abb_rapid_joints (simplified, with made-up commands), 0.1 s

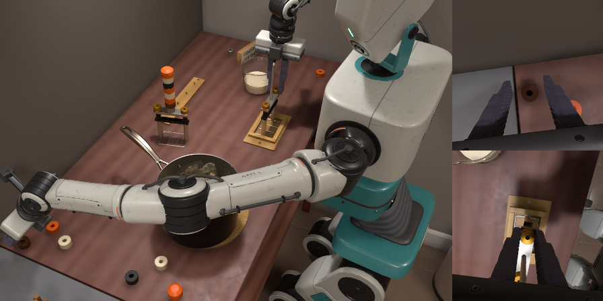R joints 137 32 -126 118 -56 68 149, 366 -134 135, 0 0 -100, -99 -14 0, 21. L joints 100 56 -121 47 -67 43 -6, 661 595 52, 56 8 -83, 14 -99 0, 48. Torso joints 327. Base. Camera -90 881 941, 38 -61 -69, -85 -53 0
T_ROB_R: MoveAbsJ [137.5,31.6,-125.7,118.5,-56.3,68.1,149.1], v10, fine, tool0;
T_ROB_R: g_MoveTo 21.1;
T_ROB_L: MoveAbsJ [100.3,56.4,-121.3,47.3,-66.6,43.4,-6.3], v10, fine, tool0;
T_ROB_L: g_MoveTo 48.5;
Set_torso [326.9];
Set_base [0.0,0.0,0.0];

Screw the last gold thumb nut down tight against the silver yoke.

T_ROB_R: MoveAbsJ [139.6,30.4,-128.1,118.6,-54.5,66.2,163.8], v100, fine, tool0;
T_ROB_R: g_MoveTo 36.1;
